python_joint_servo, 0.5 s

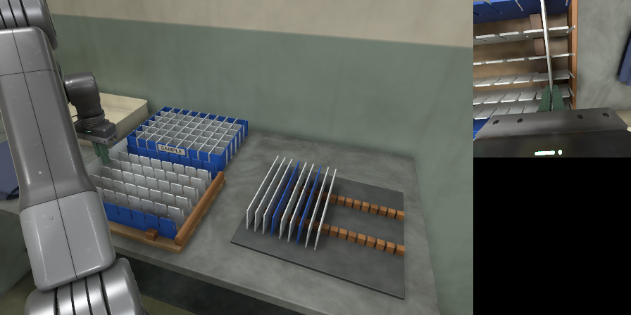R joints -47 54 66 0 60 48, 520 403 94, 1 0 -100, 0 100 0, 3. Torso joints 485. Base. Camera -76 -238 630, 78 29 -56, 35 -94 0
arm.servo_j([-0.827, 0.938, 1.152, -0.006, 1.046, 0.830])
arm.gripper.move(0.003)
torso.move(0.485)
base.move(0.000, 0.000, 0.000)

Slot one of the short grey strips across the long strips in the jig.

arm.servo_j([-0.827, 0.982, 1.161, -0.007, 0.993, 0.832])
arm.gripper.move(0.000)
